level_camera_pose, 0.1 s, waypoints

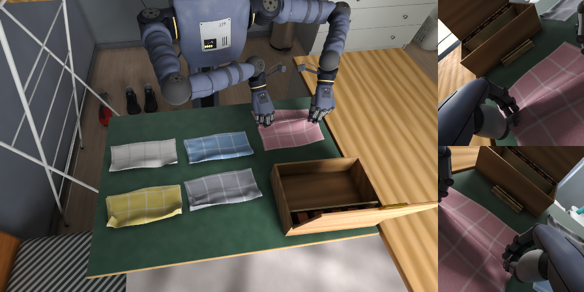R 191 756 657, 11 99 0, 26 -2 -97, 0, tips 15 44 123, 23 56 126, 6 56 125, -10 40 63, -22 39 58. L 374 755 676, -10 99 -3, -1 3 100, 0, tips 16 -43 122, 23 -58 124, 6 -57 124, -10 -43 56, -22 -42 51. Base. Camera 799, 0 82 58, 100 0 0
R548689414511599500526498403000t500500500i500500500m500500500r500500500l500500500 L594689419490599497499503600000t500500500i500500500m500500500r500500500l500500500 B500500500

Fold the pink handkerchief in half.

R548688414510599501525498403000t500499501i500494500m500496500r500500503l500500502 L594688419489599498499502600000t500498500i500501500l501501501 B501500500
